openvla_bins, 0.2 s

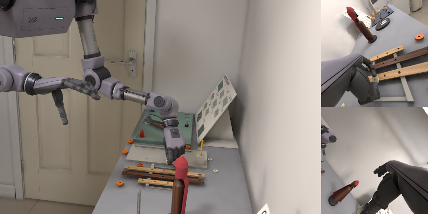R -234 5 1044, 61 79 -2, 79 -61 -6, 96, tips 15 -12 123, 26 105 124, 5 106 125, -16 106 122, -40 102 103. L 36 217 1401, -4 93 37, -27 -36 89, 4, tips 15 -31 109, 22 -58 109, 5 -44 64, -12 -41 57, -27 -39 53. Base. Camera 690, 6 -95 -31

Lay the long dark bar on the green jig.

128 128 128 128 128 128 255 128 128 128 128 128 128 128 128 128 128 128 128 128 128 128 119 117 159 135 140 131 0 128 128 128 128 128 128 128 127 127 128 127 127 128 127 127 128 128 128
